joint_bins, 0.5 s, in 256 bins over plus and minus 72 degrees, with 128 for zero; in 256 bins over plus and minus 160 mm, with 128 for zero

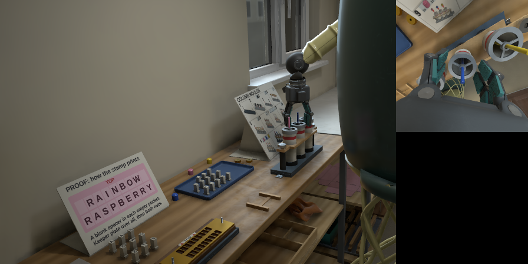R joints 116 57 35 111 92 54 -103, 651 -385 165, 0 0 -100, -51 -86 0, 67. Torso joints 803. Camera -252 756 558, 78 -56 -27, -60 -79 -8

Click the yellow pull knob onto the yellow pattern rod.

133 130 128 130 131 132 127 155 128
